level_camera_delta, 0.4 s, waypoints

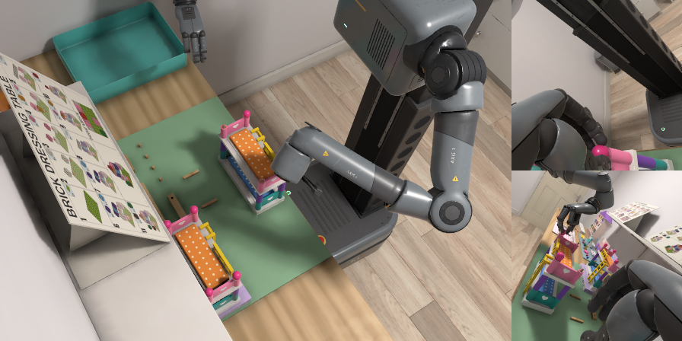R -91 1167 1050, 7 94 -33, 20 -34 -92, 22, tips 17 28 123, 25 66 124, 6 66 124, -13 40 66. L 158 1206 715, -23 97 12, -47 0 -88, 11, tips 17 -33 123, 25 -60 124, 6 -61 124, -14 -42 56. Base. Camera 1415, 5 86 50, 100 -6 0

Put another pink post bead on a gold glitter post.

R500500500500500500501t500500500i500500500m500500500r500500500 L500500500500500500502t500501500i500499500m500499500r500501501
